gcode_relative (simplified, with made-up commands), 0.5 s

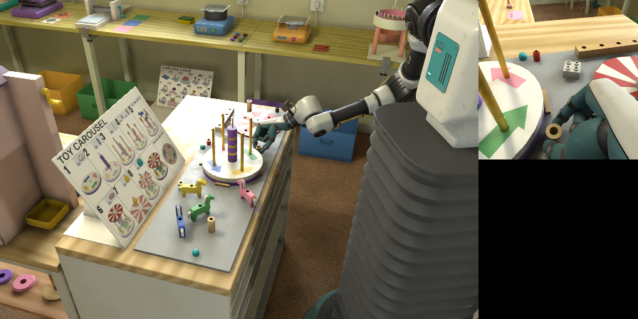R 385 -416 829, 47 34 -82, 59 -81 0, 7, tips 15 31 124, 16 61 125, 6 43 71, -10 40 63, -21 39 57. Base. Camera 607 792 1652, -10 -81 -58, -99 12 0

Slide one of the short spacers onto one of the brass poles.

G91 G1 X7.1 Y-4.7 Z29.5 A0.1 B0.0 C1.5 S0.0
M100 (ring) 0.0 1.1 -1.1
M100 (little) -0.1 0.2 -1.2
